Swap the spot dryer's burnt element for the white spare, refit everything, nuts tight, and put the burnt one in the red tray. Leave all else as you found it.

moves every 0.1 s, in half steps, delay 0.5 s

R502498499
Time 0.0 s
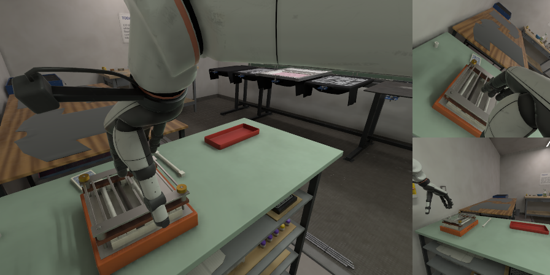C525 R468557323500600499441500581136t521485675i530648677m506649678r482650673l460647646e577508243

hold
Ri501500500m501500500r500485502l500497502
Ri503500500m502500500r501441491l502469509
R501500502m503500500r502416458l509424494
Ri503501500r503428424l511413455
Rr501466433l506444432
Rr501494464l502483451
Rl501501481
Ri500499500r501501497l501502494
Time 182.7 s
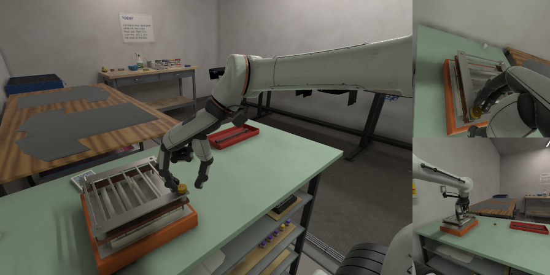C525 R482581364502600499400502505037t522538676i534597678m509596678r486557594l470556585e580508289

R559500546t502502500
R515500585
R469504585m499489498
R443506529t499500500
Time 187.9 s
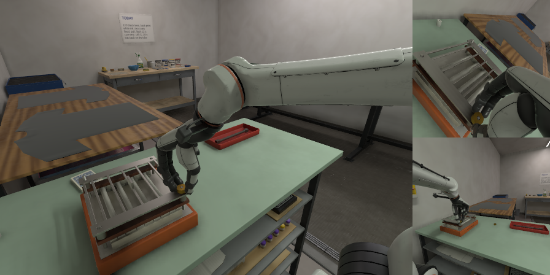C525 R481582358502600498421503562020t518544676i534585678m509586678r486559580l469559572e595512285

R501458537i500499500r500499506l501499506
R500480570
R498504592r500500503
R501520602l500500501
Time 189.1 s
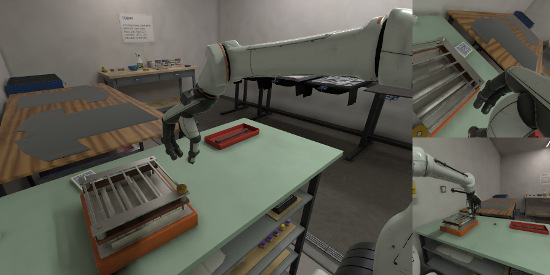C525 R480577391503600497421504561037t521537676i534595678m509595678r486557594l470556584e573507299

R501528604
R501528604
R500538591
R502550575
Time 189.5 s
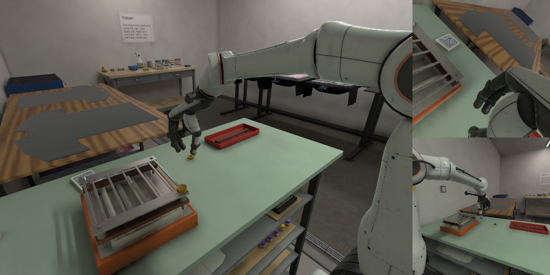C525 R480583414503600497421504561037t521537676i534595678m509595678r486557594l470556585e562508315

R502554549
R501550523
R500534504
hold
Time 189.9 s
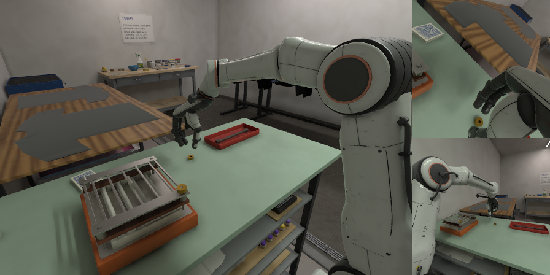C525 R479590437503600497421504561037t521537676i534595678m509595678r486557594l470556585e554514333

hold
hold
hold
hold
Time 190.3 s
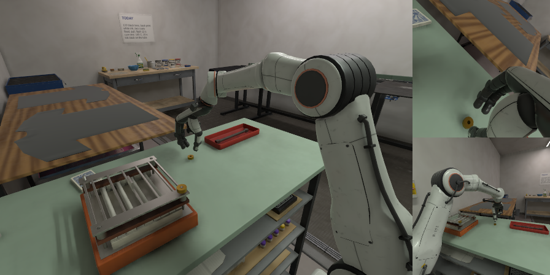C525 R479601446502600497421504562037t521537676i534595678m509595678r486557594l470556585e552517340

hold
R501498497
hold
hold
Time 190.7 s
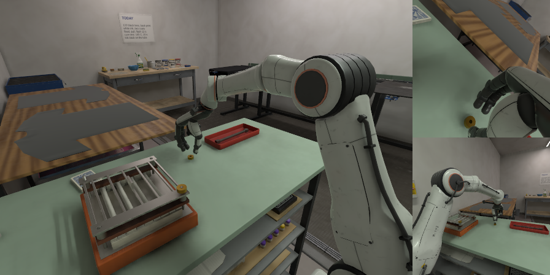C525 R479602446502600498421503562037t521537676i534595678m509595678r486557594l470556585e552517339

R501516497
R501534497
R501542497
R502534499
R502518499
hold
R504504498
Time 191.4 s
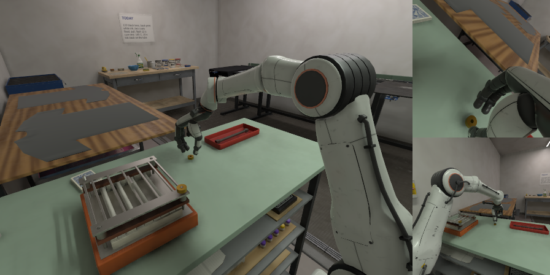C525 R479604445502600498421503562037t521537676i534595678m509595678r486557594l470556585e552517339

hold
Rt500502501i500499501m500497500
Rt500504500i500496500m500495500
Rt500504500i500496500m500495500
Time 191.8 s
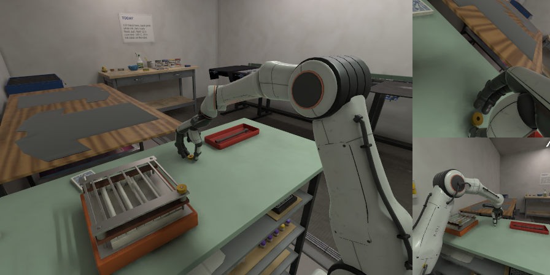C525 R479610445502600498421503562036t521537676i534595678m509595678r486557594l470556585e551518341

Rt500505500i500494500m500495500
R503504497t500504500m500495500
Rt500504500i499494500m500495500
Rt500505500i499493500m500495500
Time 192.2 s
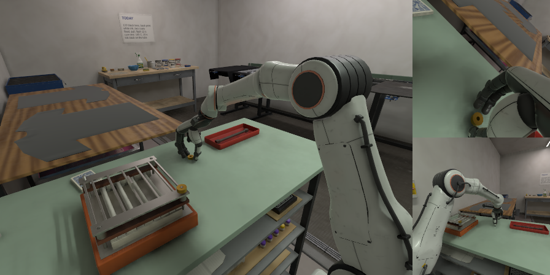C525 R479610445501600498421502562034t521538677i534594678m509593678r486557594l470556585e551518341

Ri500493500m500495500
Rt500499500i500493500m500499500
Rt500503499i500496499m500498499
Rt501509498i499496498m500497498r500500498l501500498
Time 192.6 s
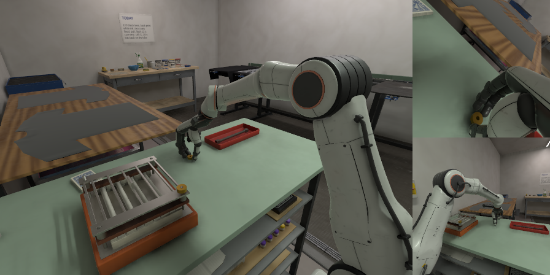C525 R479610446501600498421502562024t521543677i534590679m509587678r486557594l470556585e551518341

Rt501514496i499495497m500495497r500500496l501500496
R503502497t501515496i498493497m500494497
R503494497r500500496l501501496
R503482497t501512497r500500496l501501496
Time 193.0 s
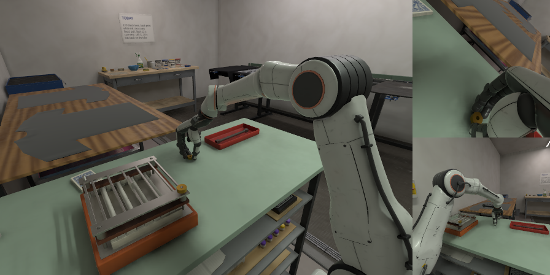C525 R479610446501600499421502562019t521544677i534585679m509584678r486557594l470556585e551517340

R502472499r500500496
R502472499r499501496l500501497
R502482499r499501496l500501497
hold
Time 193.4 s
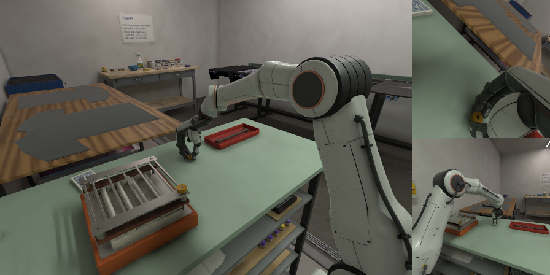C525 R479610445502600498421503562016t522547676i534585678m509584678r486557590l470556580e551517340

Rr500501496l500501497
hold
R499494498
R498474496r500502498l500501499
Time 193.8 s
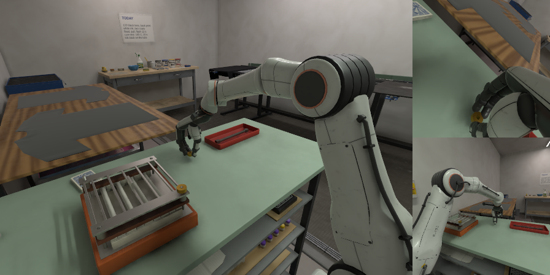C525 R479605445502600498421503562016t522547677i534585678m509583678r486558584l470558576e552517339

R497450493
R487426486
R475416472
R459422455500498500500
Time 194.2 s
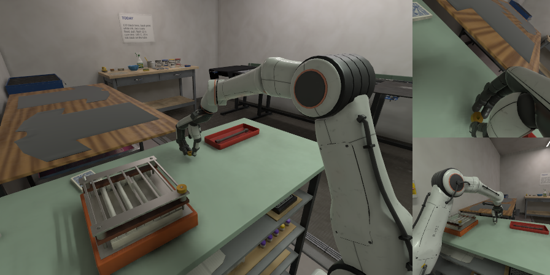C525 R479605445502600498421503562016t522547677i534585678m509583678r486558581l469559573e552517340

R444436441
R436458432500498500500
R431472425498496501500
R430478424
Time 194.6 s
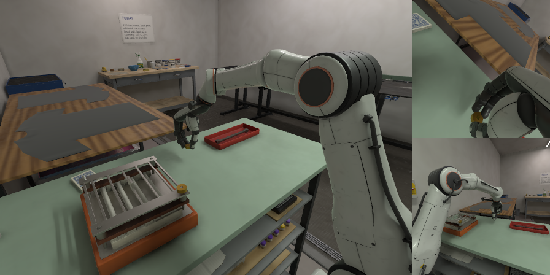C525 R477594443502600498421503562016t522547677i534585678m509583678r486560580l469560572e552516337

R428480424500498500500
R429480426500496500500
R431480425
R431480425498498501500
